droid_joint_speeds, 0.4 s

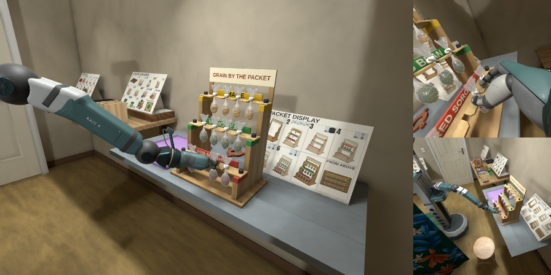R joints 29 79 51 -21 75, 831 -380 121, 90 17 -41, 19 -98 1, 19, tips 15 23 124, 15 71 125, 7 44 73. Torso joints 599. Base. Camera 350 -848 446, 66 68 -33, 73 -68 4

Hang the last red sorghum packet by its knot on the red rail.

[-0.07, -0.69, 1.06, 0.12, 0.19, 0.80, 0.000, 0.000, 0.000, 0.000, 0.000, 0.000, 0.000, 0.000, 0.000, 0.000, 0.000, 0.000, 0.000]
